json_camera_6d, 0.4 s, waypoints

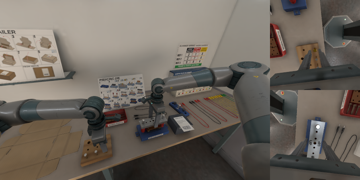R 120 204 597, 0 86 50, -29 -48 83, 68. L -158 291 471, 0 86 50, 29 48 -83, 32. Base. Camera 1377, 0 -86 -50
{"right": {"position": [0.120, 0.204, 0.597], "rotation": [-0.957, 0.147, -0.252, -0.292, -0.481, 0.827], "gripper": 0.068}, "left": {"position": [-0.158, 0.291, 0.471], "rotation": [0.957, -0.145, 0.250, 0.289, 0.482, -0.827], "gripper": 0.032}, "base": [0.000, 0.000, 0.000]}

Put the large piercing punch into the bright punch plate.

{"right": {"position": [0.124, 0.181, 0.587], "rotation": [-0.960, 0.137, -0.246, -0.282, -0.483, 0.829], "gripper": 0.068}, "left": {"position": [-0.156, 0.312, 0.484], "rotation": [0.955, -0.150, 0.254, 0.295, 0.481, -0.826], "gripper": 0.000}, "base": [0.000, 0.000, 0.000]}
